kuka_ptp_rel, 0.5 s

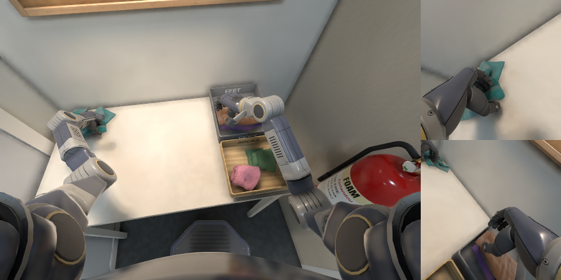R joints 25 28 -44 94 32 -61 -13, 557 -55 976, 22 16 -96, 78 56 27, 44, tips 15 17 124, 21 76 125, 4 76 125, -13 77 122, -28 79 109. L joints 34 47 15 34 11 -44 -36, 597 546 827, 5 3 -100, -95 -30 -6, 42, tips 15 -17 124, 21 -75 125, 4 -74 125, -12 -76 121, -27 -79 109. Torso joints 660. Base. Head 0 58. Camera 99 -2 1507, 53 0 -85, 0 -100 0

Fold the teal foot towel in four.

R: PTP_REL {A1 0.10, A2 -0.11, A3 -0.01, A4 0.15, A5 0.00, A6 -0.04, A7 -0.06}
L: PTP_REL {A1 -0.15, A2 -0.32, A3 -0.08, A4 1.86, A5 -0.25, A6 -1.44, A7 0.55}
L: GRIP(47.1)
L: SET_index({index_x 0.0, index_y -1.4, index_z 0.7})
L: SET_middle({middle_x -0.1, middle_y -1.1, middle_z 0.0})
L: SET_ring({ring_x -0.4, ring_y -1.2, ring_z 0.7})
